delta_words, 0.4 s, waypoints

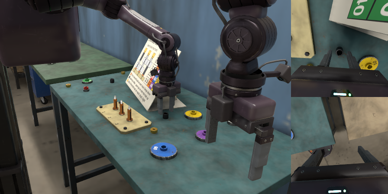R 156 273 401, 0 100 0, 39 0 -92, 110. L 87 465 995, 0 100 0, 86 0 51, 45. Base. Camera 1362, 0 38 93, 100 0 0

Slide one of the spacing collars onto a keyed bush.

R right 0 tipaway 0 L down 12 away 1 tipaway 0 close 40 B500500500
